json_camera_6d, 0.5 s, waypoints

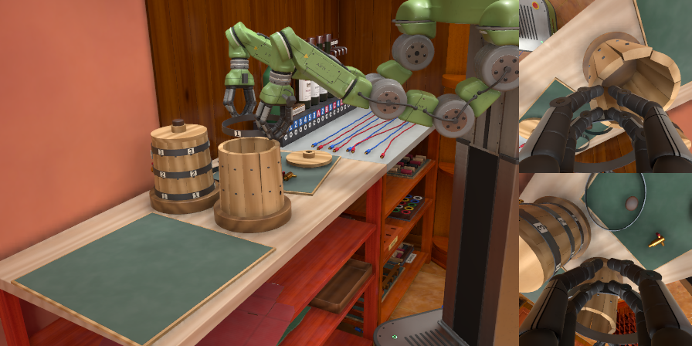R -65 -189 1671, 0 99 14, 91 -6 42, 4, tips 18 -10 147, 18 10 146, -18 11 146, -18 -11 147. L 35 -116 1456, -14 90 42, -91 5 -41, 5, tips 19 10 146, 18 -10 147, -18 -10 147, -18 11 147. Base. Camera 643, -5 -94 -34
{"right": {"position": [-0.065, -0.189, 1.671], "rotation": [-0.420, -0.129, 0.898, 0.907, -0.058, 0.416], "gripper": 0.004, "thumb": [0.018, -0.010, 0.147], "index": [0.018, 0.010, 0.146], "middle": [-0.018, 0.011, 0.146], "ring": [-0.018, -0.011, 0.147]}, "left": {"position": [0.035, -0.116, 1.456], "rotation": [0.391, 0.439, -0.809, -0.910, 0.055, -0.410], "gripper": 0.005, "thumb": [0.019, 0.010, 0.146], "index": [0.018, -0.010, 0.147], "middle": [-0.018, -0.010, 0.147], "ring": [-0.018, 0.011, 0.147]}, "base": [0.000, 0.000, 0.000]}

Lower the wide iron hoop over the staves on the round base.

{"right": {"position": [-0.077, -0.160, 1.586], "rotation": [-0.438, -0.113, 0.892, 0.899, -0.059, 0.434], "gripper": 0.005, "thumb": [0.018, -0.010, 0.147], "index": [0.018, 0.011, 0.146], "middle": [-0.018, 0.010, 0.147], "ring": [-0.018, -0.009, 0.147]}, "left": {"position": [0.026, -0.090, 1.382], "rotation": [0.404, 0.446, -0.799, -0.903, 0.054, -0.426], "gripper": 0.004, "thumb": [0.019, 0.010, 0.146], "index": [0.018, -0.011, 0.146], "middle": [-0.018, -0.011, 0.147], "ring": [-0.018, 0.011, 0.146]}, "base": [0.000, 0.000, 0.000]}
